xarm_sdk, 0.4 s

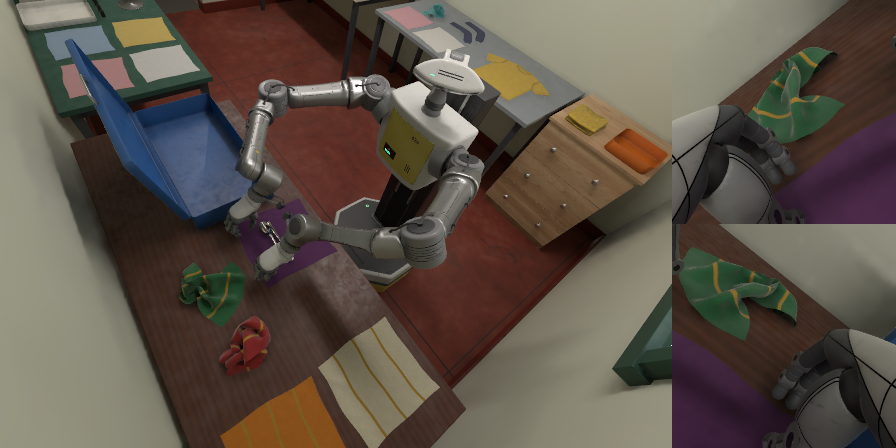R 740 -94 813, 4 0 -100, 100 0 4, 33, tips 15 26 134, 25 75 135, 6 75 136, -11 76 131. L 744 89 814, 4 0 -100, -100 0 -4, 33, tips 15 -26 134, 26 -75 135, 7 -76 135, -11 -43 72. Base. Camera 905 474 1776, -40 -36 -84, -81 58 14
right.set_servo_cartesian([740.1, -93.6, 813.3, 177.6, 0.0, 90.1])
right.set_gripper_position(267)
right.move_thumb(14.5, 26.2, 134.3)
right.move_index(25.1, 75.3, 135.2)
right.move_middle(6.2, 74.8, 135.5)
right.move_ring(-11.1, 75.9, 131.3)
left.set_servo_cartesian([744.0, 89.3, 813.6, -177.7, 0.1, -90.0])
left.set_gripper_position(271)
left.move_thumb(14.6, -26.1, 133.8)
left.move_index(25.6, -75.1, 135.2)
left.move_middle(6.8, -75.7, 135.3)
left.move_ring(-10.7, -43.3, 71.6)
base.move(0.0, 0.0, 0.0)

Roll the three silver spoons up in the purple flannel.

right.set_servo_cartesian([737.9, -93.9, 799.3, 177.5, 0.0, 90.1])
right.set_gripper_position(265)
right.move_thumb(14.6, 26.6, 134.4)
right.move_index(25.3, 75.2, 135.3)
right.move_middle(6.2, 75.0, 135.6)
right.move_ring(-11.1, 76.5, 131.3)
left.set_servo_cartesian([741.8, 89.0, 799.6, -177.8, 0.1, -90.0])
left.set_gripper_position(274)
left.move_thumb(14.9, -25.8, 133.8)
left.move_index(25.7, -75.8, 135.1)
left.move_middle(6.9, -75.2, 134.7)
left.move_ring(-10.6, -43.3, 71.7)
